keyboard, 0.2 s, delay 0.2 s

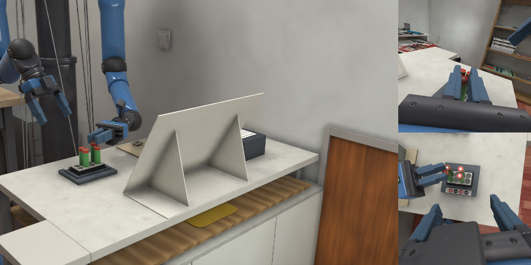R -428 388 1323, 48 84 -24, -46 0 -89, 94. L -309 458 1322, -38 0 -92, -92 0 38, 17. Base. Camera 562, 1 31 95, 100 -4 0

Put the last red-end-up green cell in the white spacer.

L> z16
